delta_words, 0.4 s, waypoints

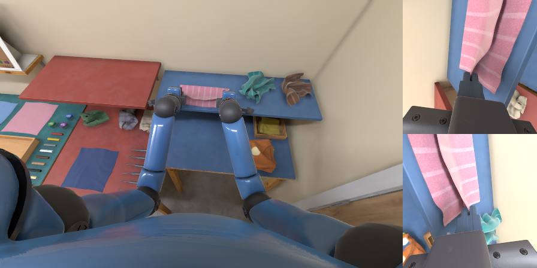R 114 581 544, 7 55 83, 5 -83 55, 2. L -98 580 566, 11 55 83, -7 84 -54, 2. Base. Camera 1754, 0 86 52, 100 0 0

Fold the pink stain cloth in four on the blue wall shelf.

R left 2 down 8 near 14 tipaway 1 close 1 L left 2 down 9 near 13 tipaway 1 close 2 B500500500
